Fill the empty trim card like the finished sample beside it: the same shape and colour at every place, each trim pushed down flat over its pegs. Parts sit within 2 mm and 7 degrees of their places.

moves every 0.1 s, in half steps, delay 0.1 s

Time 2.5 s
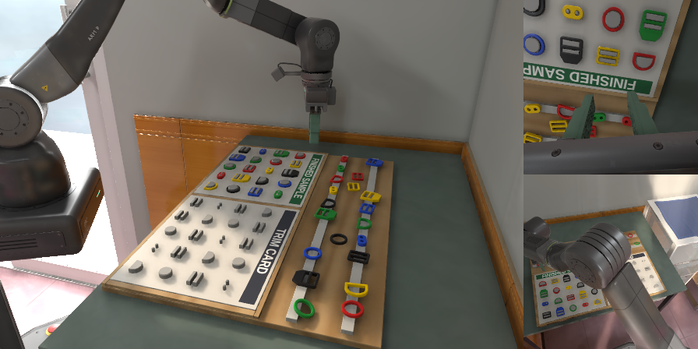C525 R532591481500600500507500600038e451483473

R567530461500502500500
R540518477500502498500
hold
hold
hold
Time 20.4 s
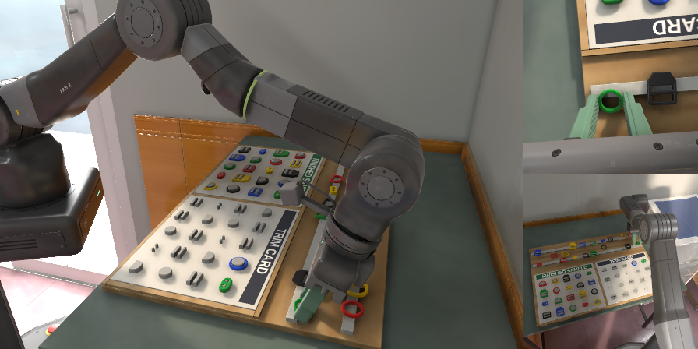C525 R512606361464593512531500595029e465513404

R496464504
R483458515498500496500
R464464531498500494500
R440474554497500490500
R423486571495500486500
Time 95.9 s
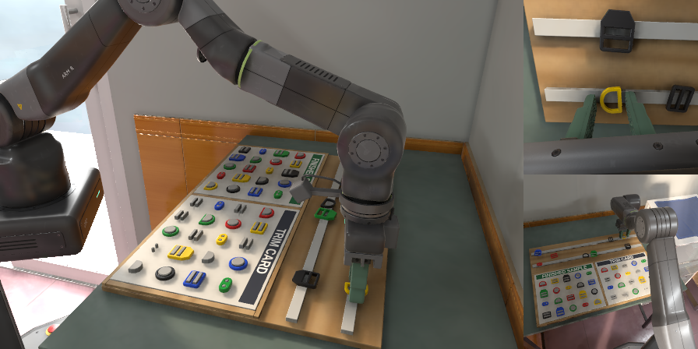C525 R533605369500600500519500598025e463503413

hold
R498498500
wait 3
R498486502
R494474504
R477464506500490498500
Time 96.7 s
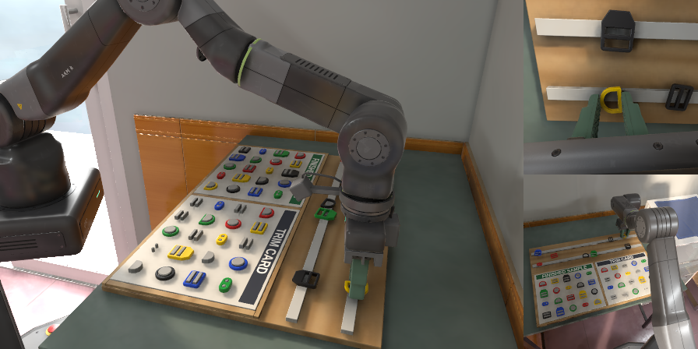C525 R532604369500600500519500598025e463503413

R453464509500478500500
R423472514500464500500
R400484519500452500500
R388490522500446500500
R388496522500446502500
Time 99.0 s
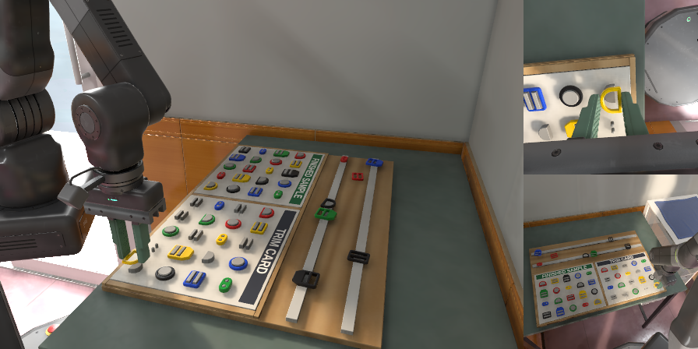C525 R447601385500600500405500531025e419462421

R500500502
hold
hold
R500506500498498500500
R500512500498494500500
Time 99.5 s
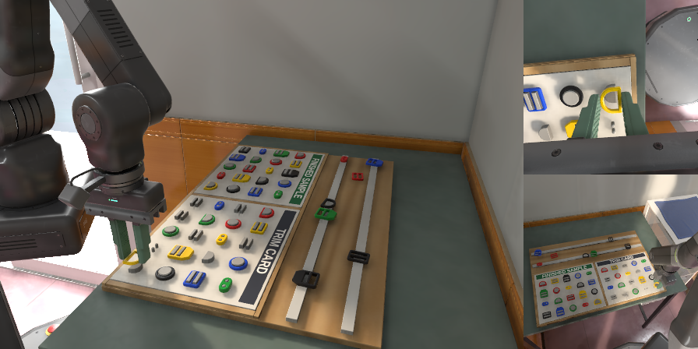C525 R448601385500600500405500530025e419462421

R498514502
R498514502
R498514502
R498516502
hold
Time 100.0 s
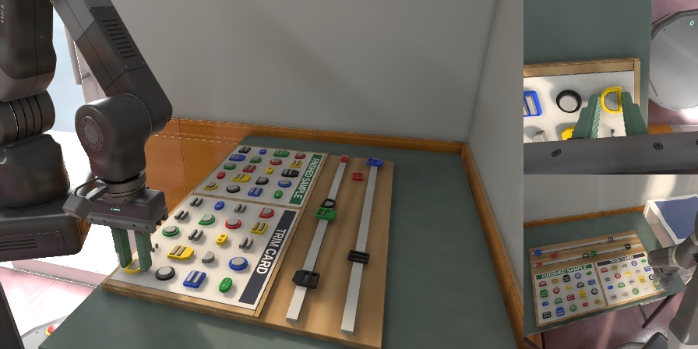C525 R448605385500600499404500528025e423464419

hold
R498500502502500500510
R498498502502500500509
hold
hold
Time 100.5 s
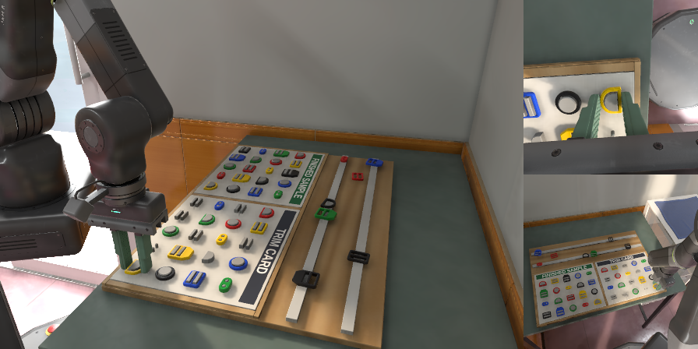C525 R448606385500600500404500528025e423464419

hold
hold
hold
hold
R500486502
R502474502500500500510
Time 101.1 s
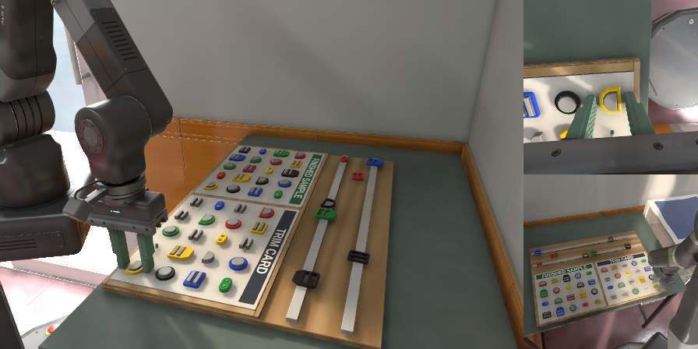C525 R448605385500600500404500528034e423464419

R520464503
R546460503500502500500
R580470506500504500500
R606484506500504500500
R616494506500504500500
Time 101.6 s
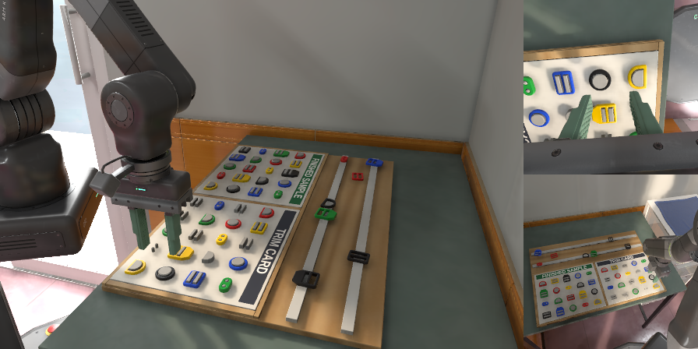C525 R461597385500600500405500530044e421462423

R616498506500504500500
R616498506500504500500
R616498506500506498500
R614500508500506498500
R614500508500504498500
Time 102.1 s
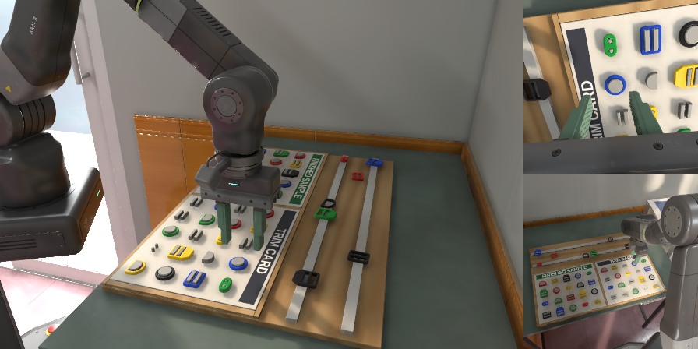C525 R494596387499600500406499534044e438471424

R614498506500504498500
R614498506500504498500
R614500506500504498500
R612504508500504498500
R590512506500504498500
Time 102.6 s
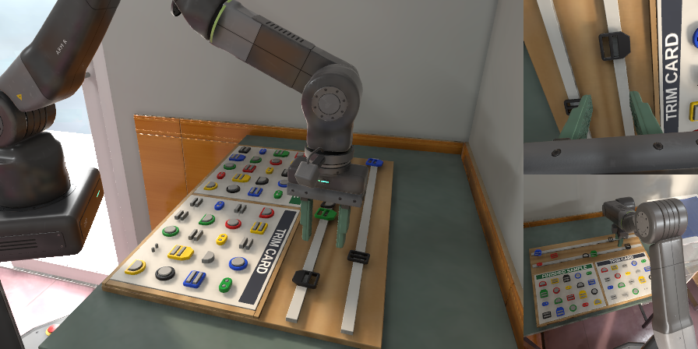C525 R526597388499600500407499538044e455486425

R562516504
R532508502498502498500
hold
hold
R496498500500500500500
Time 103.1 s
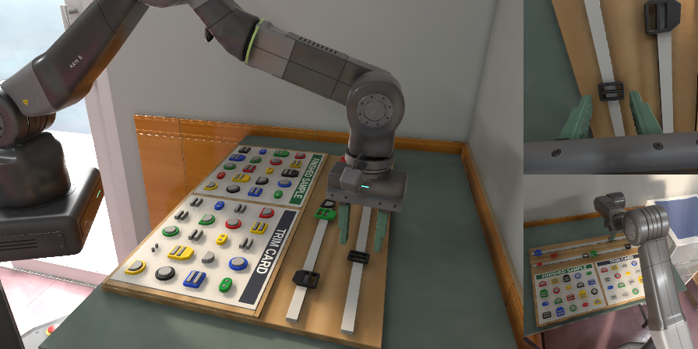C525 R538599389500600500408500540044e464498425

hold
hold
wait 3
R496496502
hold
hold
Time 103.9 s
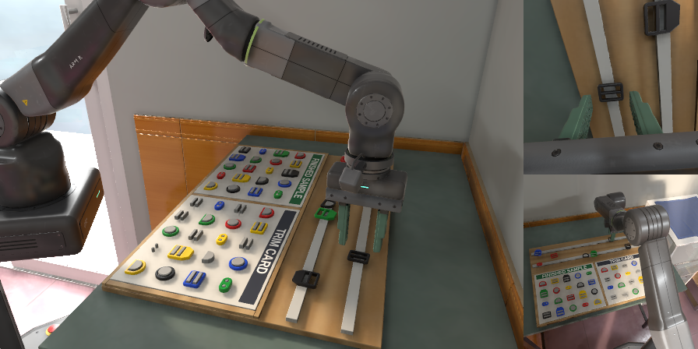C525 R538599389500600500408500540044e463497425

hold
R498516500
R498530500
R500528502
R500516502500498500500
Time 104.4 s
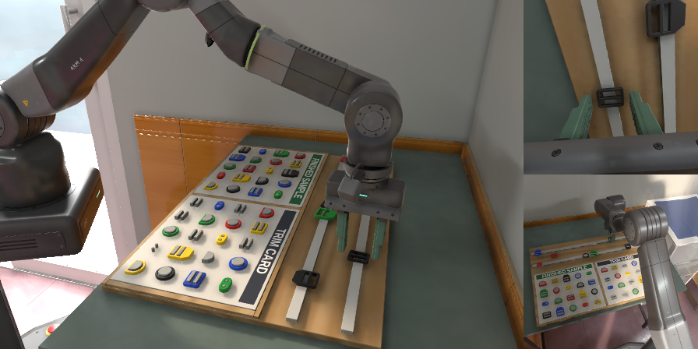C525 R538604389500600500408500540044e464499424

R498506502
hold
hold
R498498502500500500481
hold
hold
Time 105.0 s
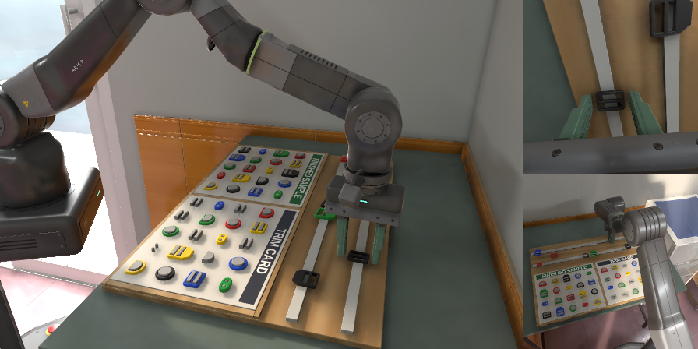C525 R538605389499600500408500539044e465500424

hold
hold
hold
R498486500
R496474502500502498500
R479464513500512498500
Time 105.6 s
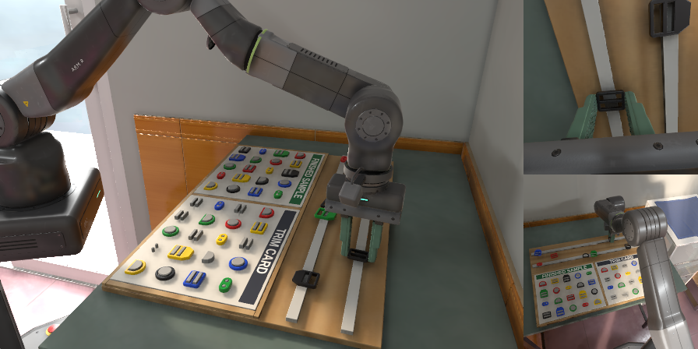C525 R538604389500600500408500539033e465500424

R460464527500522500500
R435472545500536500500
R414484558500548502500
R403492563500554502500
R401496563500556500500
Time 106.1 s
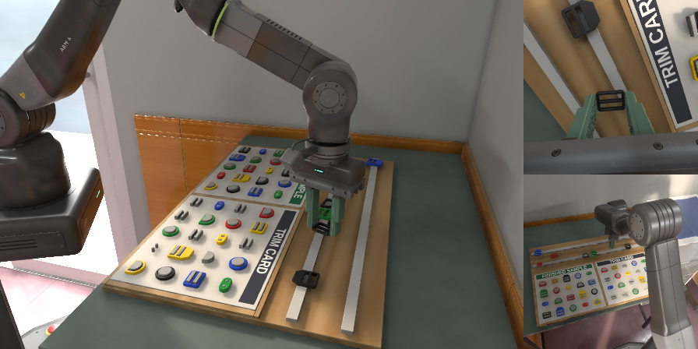C525 R522597399500600500425500566033e455485430

R403498565500556500500
R403498565502554500500
R403498563502554502500
R403498561500556502500
R403500563500556500500
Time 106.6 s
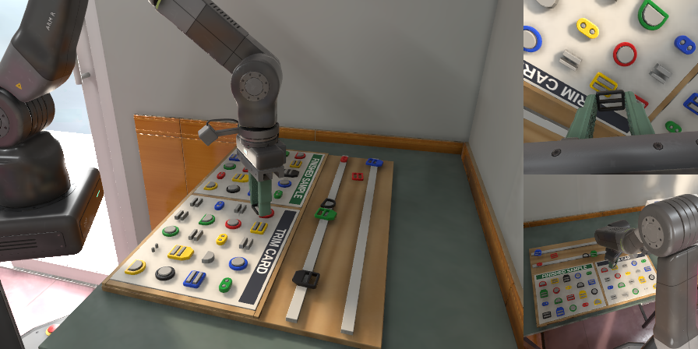C525 R495597417500600500469500595033e439470439

R403500563502554500500
R403500563502554500500
R407506561500554502500
R424516549500544502500
R445522534502532500500
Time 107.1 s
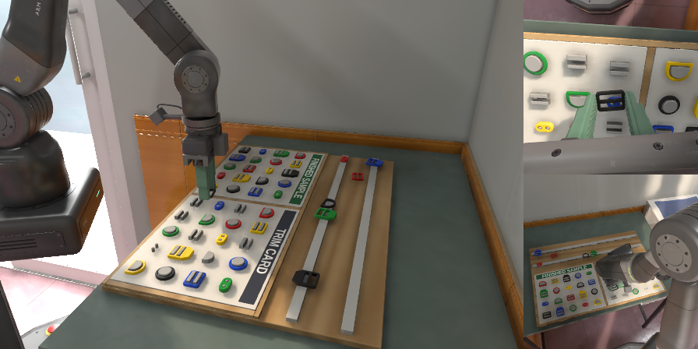C525 R469598434500600500520500598033e425461448

R471514518502516500500
R492504505
hold
hold
hold
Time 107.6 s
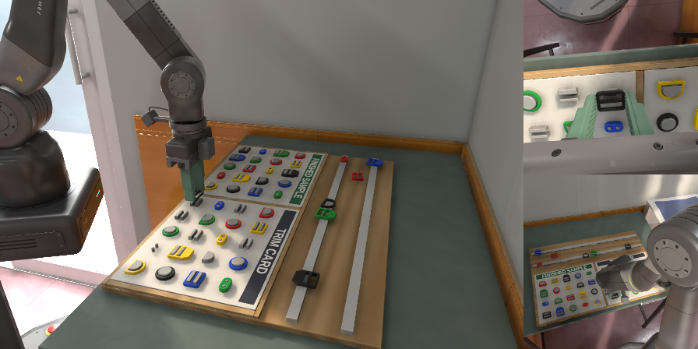C525 R464601437500600501530500595033e423460450

hold
hold
R500500500
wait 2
R498500500
hold
R498504500500502500500
R498510500
R498514500
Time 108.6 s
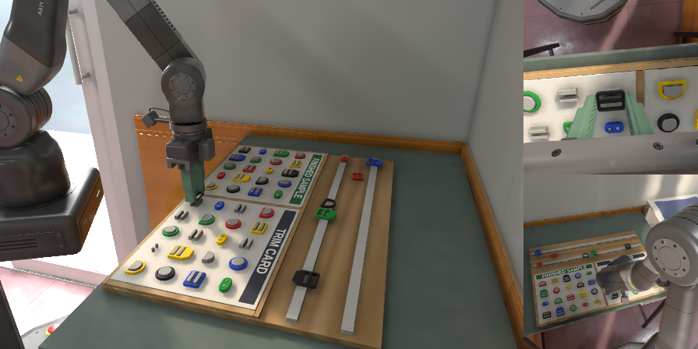C525 R464602437500600500530500595033e424461450

R500514500
R500512500
R498514500
R498512500
hold
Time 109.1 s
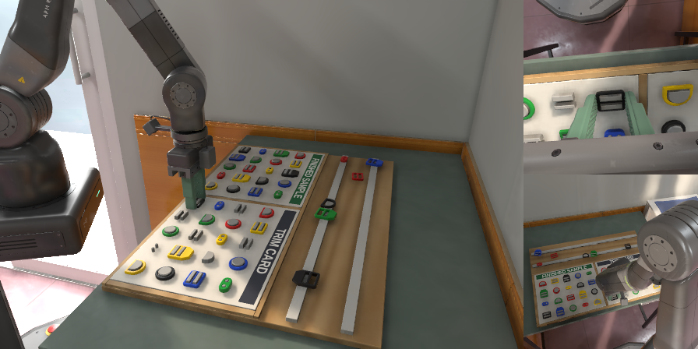C525 R464606437500600501531500595033e428463451

hold
R498502500500500500510
R498500500500500500509
hold
hold
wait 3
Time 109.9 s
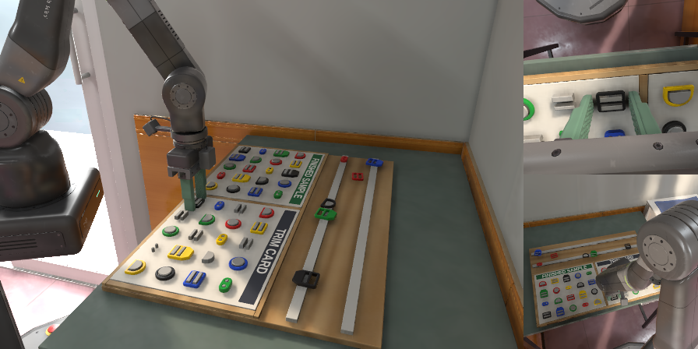C525 R464606437500600501531500595042e429463451

hold
R500484500
R502472502
R520466507500500500503
R545464515500498500500
R578474528500496500500
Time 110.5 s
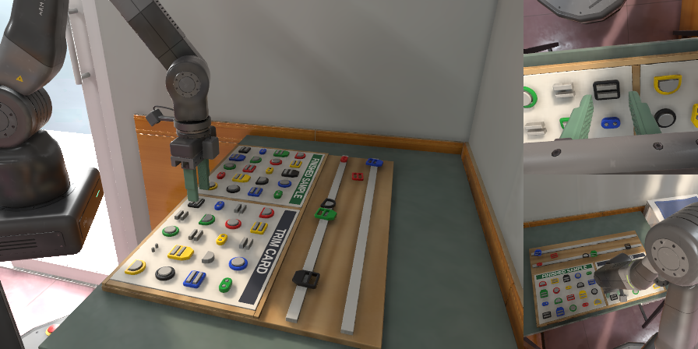C525 R468600438500600501530500595042e425461451

R604486538500496500500
R615496540500496500500
R617498541500496498500
R615498540500496498500
R613498540500494500500
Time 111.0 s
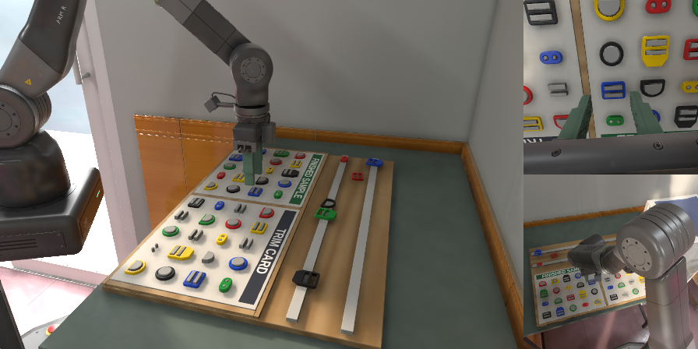C525 R497597448500600500527500596045e435467455

R615500540500494500500
R616500538500496498500
R614498538500496498500
R613498540500496498500
R615502540500496498500
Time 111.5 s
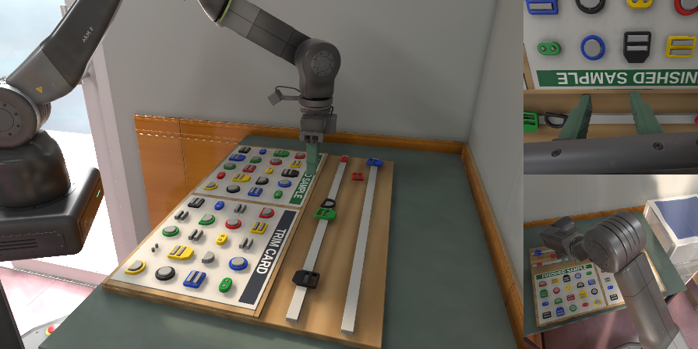C525 R529597459499600500522500598045e453482461

R612504538500496498500
R590510531500496498500
R563514523500496498500
R533510510
R510502503
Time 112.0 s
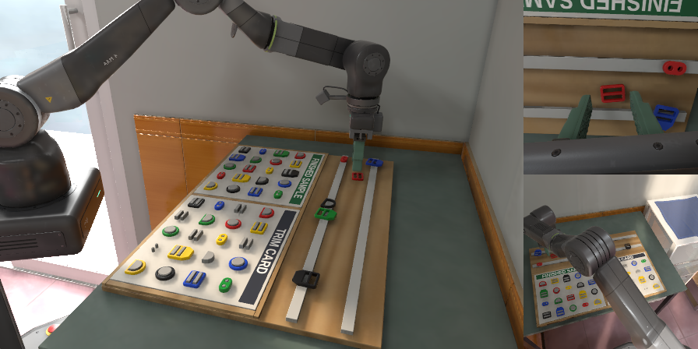C525 R554600468499600499518501598045e468503466

hold
hold
R498518500
R496536500
R496534500
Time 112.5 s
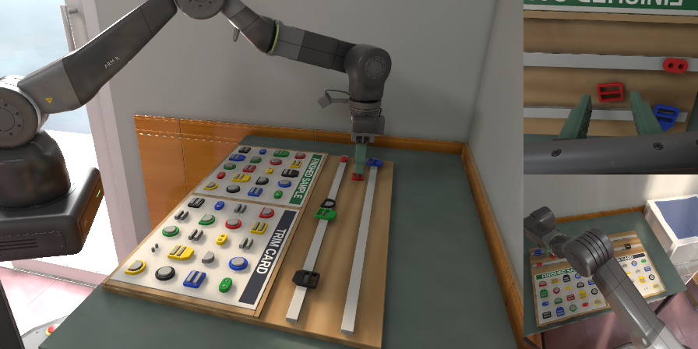C525 R554603468500600500518500598045e469506467

R498518500
R498508500
hold
hold
R498498500500500500480
hold
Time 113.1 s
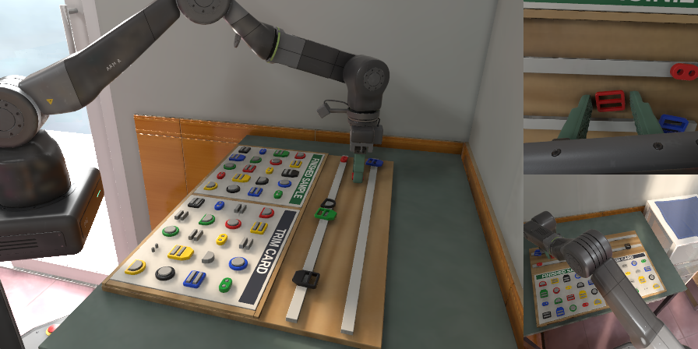C525 R554607468500600500519500598045e470508467

hold
hold
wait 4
R498480498
R496462498
R481456487
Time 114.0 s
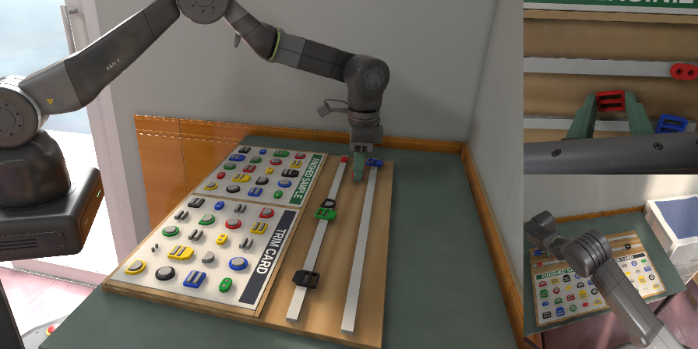C525 R554606468500600500518501598033e470507467

R460462473500502500500
R431472453
R410484437500504500500
R401492429
R401496431500504502500
